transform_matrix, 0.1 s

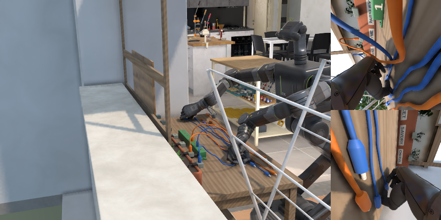R 539 -430 2, 20 -72 -67, 97 26 0, 11, tips 17 28 106, 18 66 107, 7 43 75, -10 40 66, -21 39 60. L 514 312 8, -4 75 -66, -100 -6 -1, 12, tips 18 -28 106, 17 -66 108, 6 -44 74, -10 -40 66, -22 -39 59. Base. Camera 1185 1647 685, -23 -93 -27, -97 25 -4
right matrix: -0.174 0.965 0.195 0.539 0.646 0.261 -0.717 -0.430 -0.744 0.002 -0.669 0.002; gripper: 0.011; thumb: 0.017 0.028 0.106; index: 0.018 0.066 0.107; middle: 0.007 0.043 0.075; ring: -0.010 0.040 0.066; little: -0.021 0.039 0.060
left matrix: 0.043 -0.998 -0.041 0.514 -0.662 -0.059 0.748 0.312 -0.749 -0.005 -0.663 0.008; gripper: 0.012; thumb: 0.018 -0.028 0.106; index: 0.017 -0.066 0.108; middle: 0.006 -0.044 0.074; ring: -0.010 -0.040 0.066; little: -0.022 -0.039 0.059
base: 0.000 0.000 0.000

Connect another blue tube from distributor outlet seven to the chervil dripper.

right matrix: -0.176 0.965 0.194 0.539 0.646 0.262 -0.717 -0.430 -0.743 -0.001 -0.669 0.000
left matrix: 0.042 -0.998 -0.040 0.520 -0.662 -0.058 0.747 0.312 -0.748 -0.005 -0.664 0.007; thumb: 0.017 -0.028 0.106; index: 0.017 -0.066 0.107; middle: 0.006 -0.044 0.075; little: -0.021 -0.039 0.059
